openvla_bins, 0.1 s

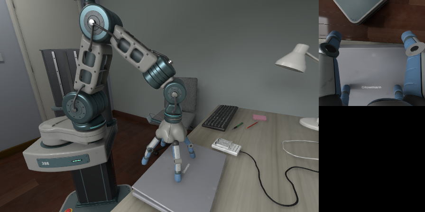R 38 195 570, -5 93 36, 97 -4 23, 160, tips 0 -94 158, 93 0 157, 0 95 157, -94 0 157. Camera 418, -3 -95 -32

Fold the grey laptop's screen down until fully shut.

128 130 129 128 128 128 246 128 128 128 128 128 128 128 128 128 128 128 128
